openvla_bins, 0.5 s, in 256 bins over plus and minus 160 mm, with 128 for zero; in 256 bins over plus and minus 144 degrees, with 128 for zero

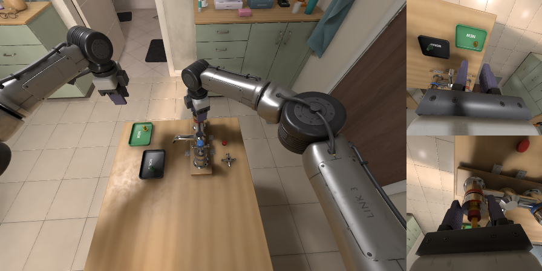R -19 -90 634, 0 55 83, 43 75 -50, 51. L -280 -130 541, 0 55 83, -7 -83 55, 26. Base. Camera 586, 0 -56 -83

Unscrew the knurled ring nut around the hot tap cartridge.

128 128 128 128 132 134 93 128 128 128 128 128 128 72 128 128 128
